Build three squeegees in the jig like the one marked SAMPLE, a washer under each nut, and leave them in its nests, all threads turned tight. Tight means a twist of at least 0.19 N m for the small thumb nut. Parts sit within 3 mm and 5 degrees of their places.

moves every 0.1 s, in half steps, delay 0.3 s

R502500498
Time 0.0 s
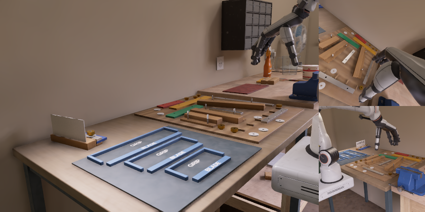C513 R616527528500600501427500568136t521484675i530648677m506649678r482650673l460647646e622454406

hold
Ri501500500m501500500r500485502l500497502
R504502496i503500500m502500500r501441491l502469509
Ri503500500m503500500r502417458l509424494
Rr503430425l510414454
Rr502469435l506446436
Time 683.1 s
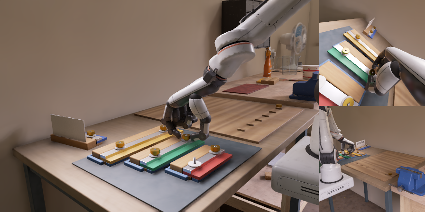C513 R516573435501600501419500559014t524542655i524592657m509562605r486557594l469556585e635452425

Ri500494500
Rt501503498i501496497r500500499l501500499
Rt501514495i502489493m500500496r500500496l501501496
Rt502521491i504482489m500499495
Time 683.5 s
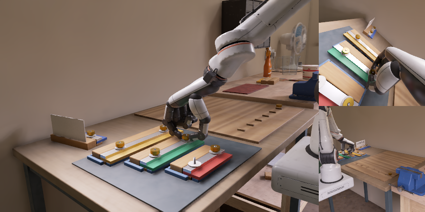C513 R516573435501600501419500559009t524543655i525586658m509562605r486557594l469556585e635452425

Rt502521491i504480489r500500496l501501496
Rt502522490i504479488m500500495r500500496l501501496
Rm500500495r500500496
Rr500501496l500501497
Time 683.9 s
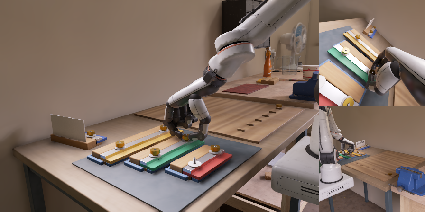C513 R516573435501600501419500559005t525546654i527584656m509561601r486557590l470556581e635452425

Ri504479489m500500496r500501496l500501497
Rm500500496r500501496l500501497
hold
Rt502521490m500501497r499501497l500501497
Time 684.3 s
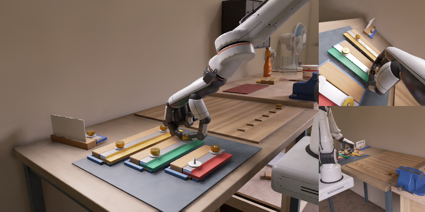C513 R516573435501600501419500559005t524546654i526584656m509561596r486558585l470558577e635452425

R504500498500504500500
R506500500500514500500
R506500500500522500500t506520490m500502498r500502499
R506502500500524500500
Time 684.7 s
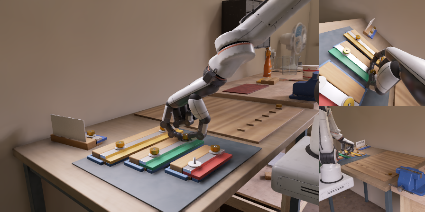C513 R515573434501600501419500559002t523548653i533580656m509562591r486559581l469559573e635452425

R508502500500524500500
R508502500500524498500t508520491i496482489
R508502502498524498500
R508502502498526500500t510519490
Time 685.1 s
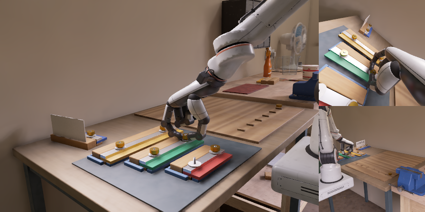C513 R515573434500600501429499570002t521549653i534581656m509564589r486560580l469559572e631452425

R514504505500522498500t501518492i500482491
R514506505500514498500t498515494
R514508505500512498500
R518508503500510500500t499516492i503486493
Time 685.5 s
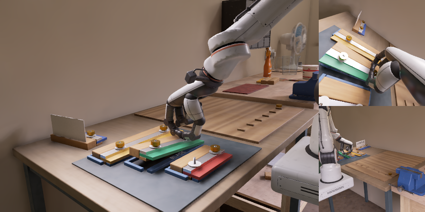C513 R515572434500600500442500581000t529557650i529573651m509564589r486560580l469559572e627452424

R518510503500508500500t499517492i503485493
R518510505498508500500i503484492
R518510505498514498500t499517491
R518510505500520498500t500518490i504483491
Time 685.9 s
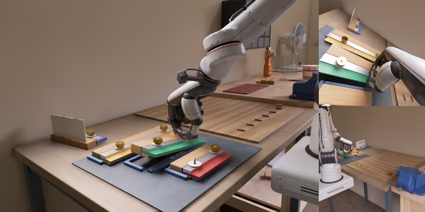C513 R514572434500600501448499585000t528558652i527572653m509564589r486560580l469559572e625452424

R518512503500524500500i503483490
R520512503500524500500t500519489
R520512503500524500500i504483490
R520512503500526500500
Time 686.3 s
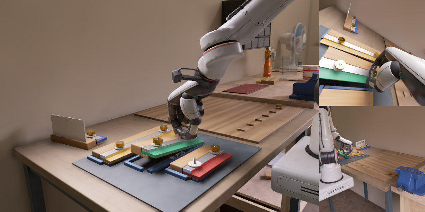C513 R514571434500600501457500590000t528558653i527571654m509564589r486560580l469559572e621452423

R520512503500520498500
R522512503498510498500t500521489i504482489
hold
R522512503500504500500t500521488
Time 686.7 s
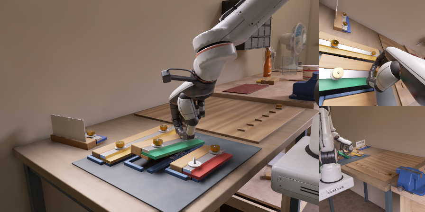C513 R514571434500600501473499596000t528558653i527570654m509564589r486560580l469559572e616452422

R522514503t500522488i504481488
Ri504481487
Rt500522487
hold
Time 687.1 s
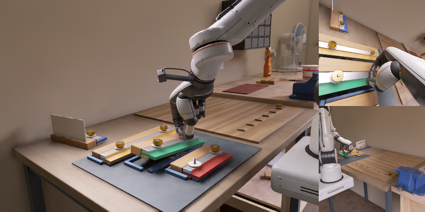C513 R514571434500600501474499597000t528559654i527570655m509564589r486560580l469559572e616452422

R504500500500500500500
hold
hold
Rt497504498i500498499m500499504r500499503l501499503
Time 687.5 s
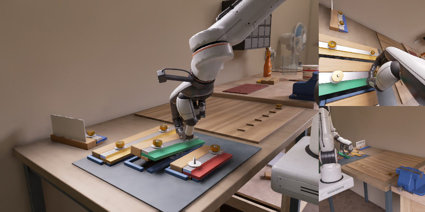C513 R514571433500600501474499597000t528559654i528570655m509564589r486560580l469559572e616453422

Rt497506497i500497498m500499506r500499505l501498504
R504500500500500500500t498511495i501493496m500499506r500499505l501498504
Rt501523486i505479486m500500501r499500500l501500500
Rt501521487i504483488m500501497r499501497l500501498
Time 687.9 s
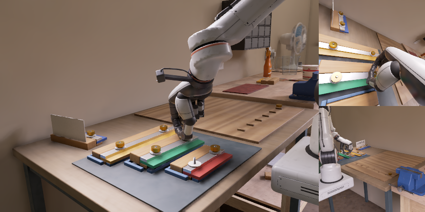C513 R513571433500600501474499597000t527557655i527571656m509563591r486560581l469559574e616453421

Rt501518488i504485489
R504500500r500501498
Rt502520486i505484487m500500499r500501498l500501499
Rt502519487m500500498l500501498
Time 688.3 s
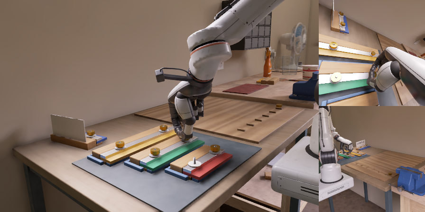C513 R513571433500600501474499596000t526558655i527573656m509563592r485560582l469558575e615453421

Rt501518487i504485488r500501498
Rt501517488i504486490l500500499
Rt500511491i503492493m500500502r500500501l501499501
Rt498494498i500508499m500497505r500496504l500500504
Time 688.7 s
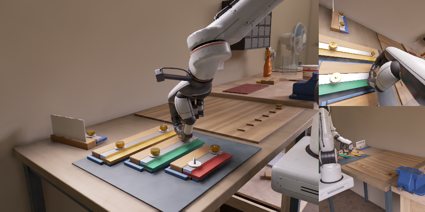C513 R513570433500600501474499597000t527559653i527573654m509564590r486561580l468559572e615453421

Rt498478503i498523503m500496512r501495509l501497509
Rt497474505i496526505m499498511r500498507l501498506
Rt499482503i497517504m499501509r500500505
Rt499495500i498504501m499502505r500500503l501500502
Rt500502499i499498500m500501503r500500503
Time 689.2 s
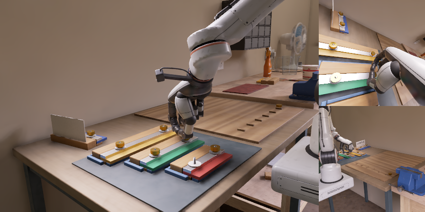C513 R513570433500600501474499597007t525546653i527589655m509560598r486556586l469557579e615453421

Ri499497500r500500503l500500502
Rt501503500i500497500r500500503l500500502
hold
Rt500502500
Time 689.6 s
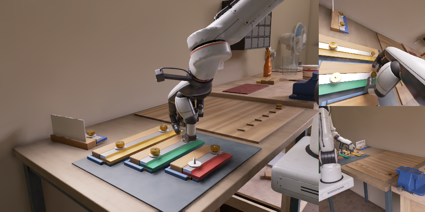C513 R513570433500600501474499597022t524536654i525597657m509562605r486557591l470557582e615453421

Ri500499499l501499501
Rt500501500i500499499
R502500500498502500500t500501500
Ri500499500
R504500500500502500500
hold
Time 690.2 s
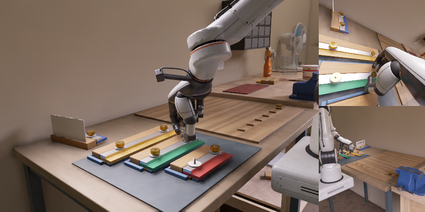C513 R513570433500600501474499597018t524539654i524595656m509561606r486557593l470556584e615453421

hold
R522512503500482500500
R540520506500464500500
R540516506500454500500
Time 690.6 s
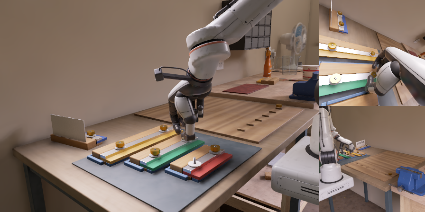C513 R513570434500600500475500597017t524540654i525594656m509561606r486557593l470556584e615453421

R528508503500456500500
R514508503500472500500
R506508500
R504508498
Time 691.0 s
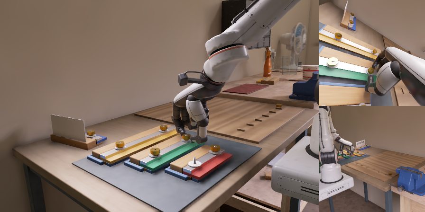C513 R519574435501600501447500585017t524540654i525594656m509561606r486557593l470556584e628452425

hold
Rt500501500
Ri499500502
hold
hold
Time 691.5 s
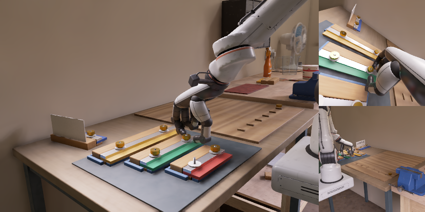C513 R519574435500600501444499583016t524540654i524593656m509561606r486557593l470556584e629452425

hold
Ri499500502
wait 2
R498506496498500498500
R492502494
R488500493
R488498493
R492498496
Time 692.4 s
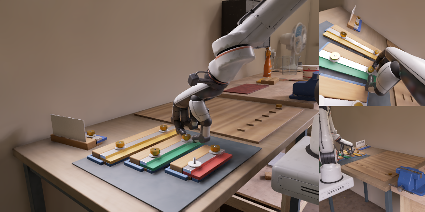C513 R518574435500600500444500583015t524541654i524592657m509561605r486557593l470556584e629452425

hold
Ri500500499
hold
hold
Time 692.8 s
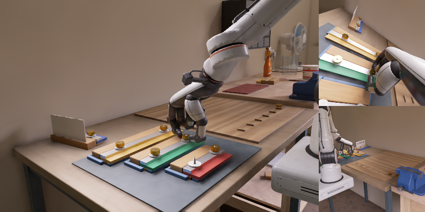C513 R516573434501600500444500583015t524541654i524593658m509561605r486557593l470556584e626452424

hold
R504502498t500502500i500498499
Rt500504500i501495499
Ri501495500
Rt500503500
Rt500502500i500496500
Rt500500499i500498499
Rt500501499i500497498m500500498r499501498l500500499
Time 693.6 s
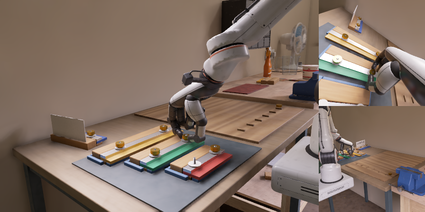C513 R516573434501600500444500583009t524544655i525589657m509561605r486557593l470556584e627452424

Rt500503499i500495498m500500497l500500498
Ri501495499m500500496r500501497l500501497
Rt501504499i501495499m500500497r500501497
Rt501505498i501494498m500500497l501500498
Rr500500498
Rt500506498i501493498r500500498l500500498
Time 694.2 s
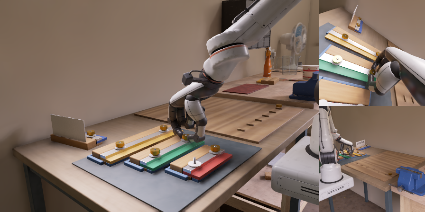C513 R516573434501600500444500583008t524545654i525587656m509561601r486558590l470556581e627452424

R504502498t500507498m500501499
Rt500507497i501492497m500501498
Rt500508497i501491497r500501499
Ri501492497m500500499
Rt500503499i500497499
R504500498t500499500i500501500m500500501r500499501
hold
Rt500498500i500502500
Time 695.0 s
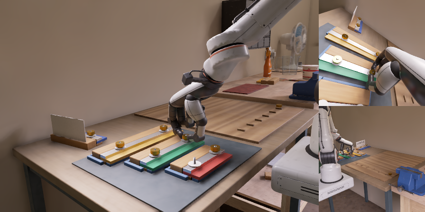C513 R516573434501600500444500583009t524545655i525587657m509562598r486558587l469556579e627452424

Rt500497500i500502500
Rt500496500i500504500
Rt500498500
Rm500500503r500500503l500500502
Ri499501500m500499505
R504500498498500502500m500499505r500500503l500500502
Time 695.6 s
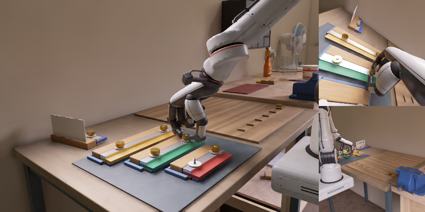C513 R516573434501600500444500583015t524541655i525591657m509562599r486557588l469556579e627452424

Rr500500503l501500502
Rm500500502l501500502
Rl501500502
Rl500499502
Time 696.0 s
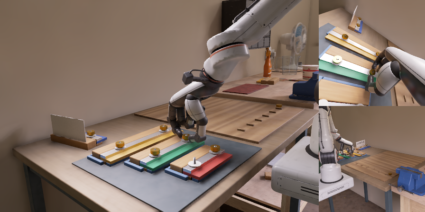C513 R516573434500600499444501583015t524541655i524593657m509561604r486557592l469556582e627452425

Rr500500501
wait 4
R502498498502500500500
R502496498504500500500
hold
hold
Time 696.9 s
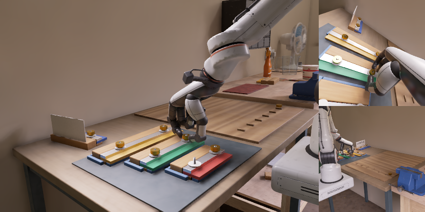C513 R516573434500600500444500583015t524541655i524593657m509561605r486557594l469555584e627452425

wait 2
Rt500503500i500497500
Rt500505500i501494500
hold
Rt500503500i501494500
Rt500497500i500499500
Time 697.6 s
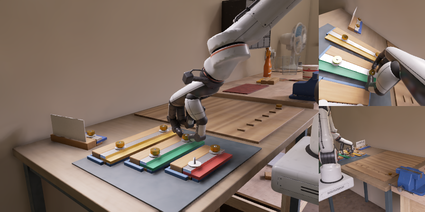C513 R516572434500600501444499583011t524543655i525590657m509561605r486557594l469555584e627452425

Rt501505497i501492496m500501498r500500498l501500498
Rt502515493i503484491m500500496r500500496l501501496
Rt502521490i504479488m500500495r500500496
Rm500500495r500500496l501501496
Rt502521491i504479489m500500495r499500496l501501497
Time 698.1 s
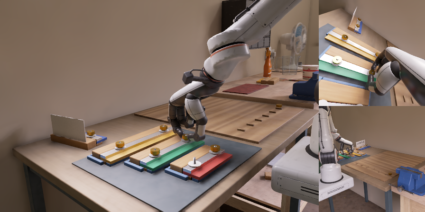C513 R516572434500600501444499583007t525545654i525585656m509562603r486557592l470556583e627452425

R504500500m500500496r499500496l501501497
Rm500500496r500501496l500501497
Rm500500496r500501496l500501497
R504502500500502500500m500500496r500501496l500501497
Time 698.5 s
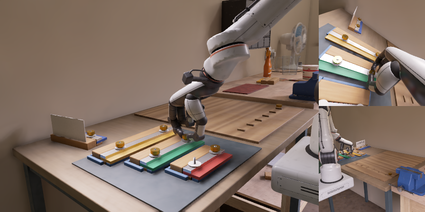C513 R516572434501600501444500583006t524546654i525584656m509562596r486557587l470557578e627452425

R504502498500510500500m500501496r500501496l500501497
R504502498502518502500
R506502498502522502500t503521490m500502498r499502498l500501498
R506502498500524500500
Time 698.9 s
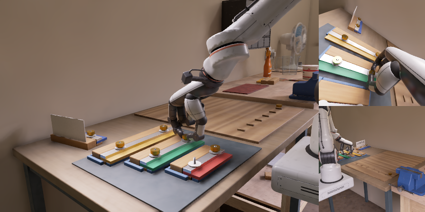C513 R516572434501600500446500584006t524546654i526584656m509562591r486558582l469559574e626452424

R506502500500524500500
R506502500502524500500r500502499
R506502498502524500500
R506502498500524500500
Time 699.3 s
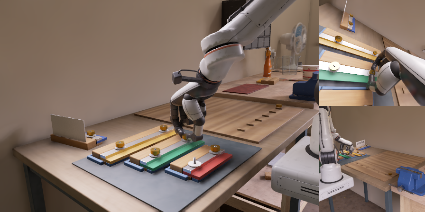C513 R516572434500600500461500592007t521546654i526584656m509564589r486560580l469560572e621452423

R506502498500524500500
R506502498500524500500t508522490
R506502498500524502500
R506502498502524502500
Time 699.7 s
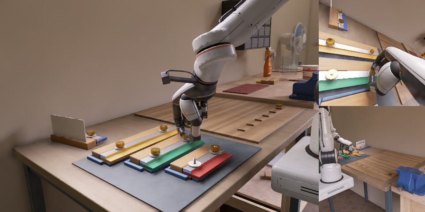C513 R516572434501600501478500597006t520546654i526584656m509564589r486561579l469560572e616453422

R504502496502524500500
R504502496500524500500
R504502498500524500500
R504502498500522500500
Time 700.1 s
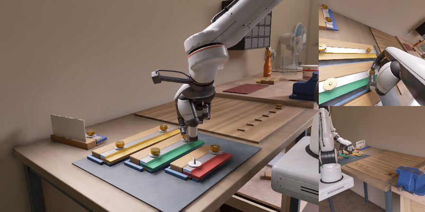C513 R516572434500600501495499600006t520547653i526584656m509564589r486561579l469560572e611453420

R506502496500514500500t510521490
hold
hold
R504502498
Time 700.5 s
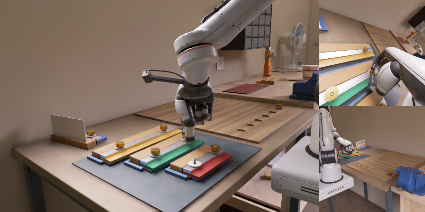C513 R516572434500600500509500600005t519547653i526584656m509564589r486561579l469560572e607454419

R504500500500500500500
hold
hold
hold
Rt511521490i503481490
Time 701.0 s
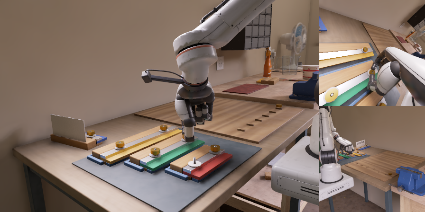C513 R516572434500600500508500600005t520547653i526584656m509564589r486561579l469560572e608454419

Rt508514494i502487494
R504502498t502503499i501497499
Rt499499500i501500500
Rt499498500i500501500
R504502498t500498500i500501499
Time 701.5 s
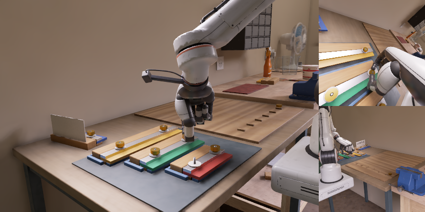C513 R516572434500600500508500600006t520547653i526584656m509564589r486561579l469560572e608454419

Rt500498500i499502499
Rt501494500i498506499m500499504r500499502l500499502
Rt503495501i498507500m500498509r500495505l501496504
R502498500t504498501m500497511r500499507l500498506
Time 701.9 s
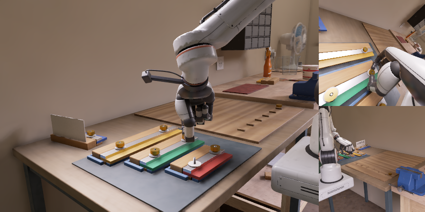C513 R516572434500600500509500600010t520544653i526587656m509564589r486561579l469560572e607454419

R502488500i500501501m500499510r500499505l502497506
R502474498m500500507r500500503l501499508
R504458498r500501505
R508446502500502502500r500501505
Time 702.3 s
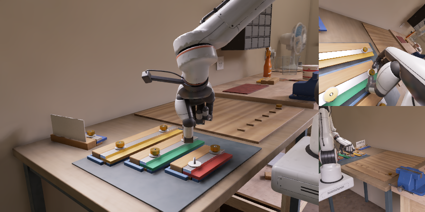C513 R516571434500600500509500600016t523540654i524593656m509561601r486559586l469556578e608454419

R519442513500506502500r500500503
R537450528500514500500t500498500i499502500r500499502
R556466546500522498500m499500501
R573482563500528498500t500498500r500499502
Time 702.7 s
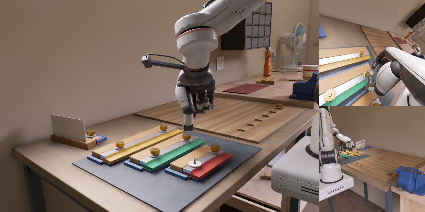C513 R518560436499600500511500599015t524541654i525593657m509561605r486559591l470555584e615453421

R587492574500532500500
R595498580502536500500
R599502582502538498500
R597502582502538496500
